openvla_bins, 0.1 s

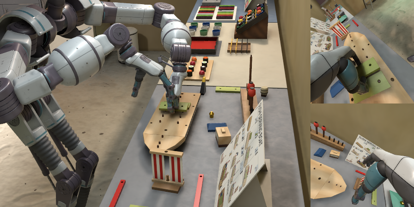R -10 -32 1612, 6 89 45, 94 10 -33, 119, tips 21 -14 152, 30 130 154, 6 130 155. L 89 20 2006, 10 80 58, 22 -59 77, 27, tips 24 -26 134, 25 -90 135, 9 -55 79. Base. Camera 1000, -6 -89 -45

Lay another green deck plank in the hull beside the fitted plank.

128 128 128 128 128 128 255 128 128 128 128 128 128 128 128 128 128 129 128 128 128 128 25 128 128 128 128 128 128 128 128 128 128 128 128
